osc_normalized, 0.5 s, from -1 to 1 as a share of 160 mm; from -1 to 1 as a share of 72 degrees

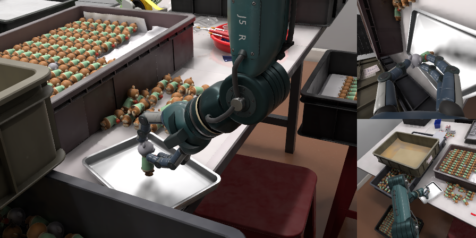R 532 253 67, 78 -13 -62, -62 -2 -78, 23, tips 0 -18 122, 10 25 123, -10 14 122. Camera 211 723 424, 43 -76 -48, -88 -47 -5

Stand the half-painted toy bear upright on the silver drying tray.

[0.004, 0.002, -0.033, 0.000, 0.000, 0.000, 0.85, 0.000, 0.000, 0.000, 0.000, 0.000, 0.000, 0.000, 0.000, 0.000]
